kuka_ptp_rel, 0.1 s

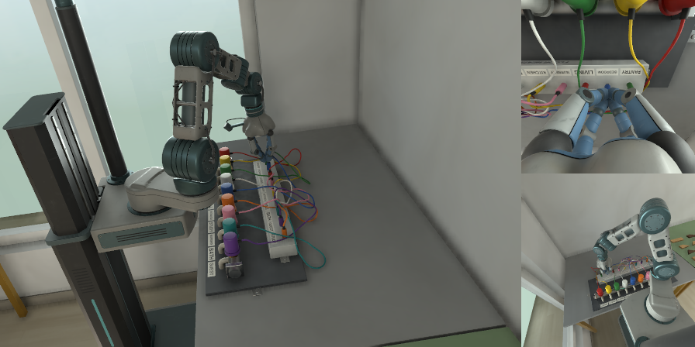R joints 33 -91 15 117 8 45 9, 418 187 103, 11 -1 -99, 73 68 8, 1, tips 0 -9 160, 10 0 161, 0 11 160, -11 0 160. Torso joints 582. Base. Camera 291 -1046 782, 7 85 -52, 98 -14 -10

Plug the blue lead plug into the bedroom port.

PTP_REL {A1 0.00, A2 0.12, A3 0.58, A4 0.13, A5 -0.10, A6 -0.71, A7 0.01}
GRIP(0.0)
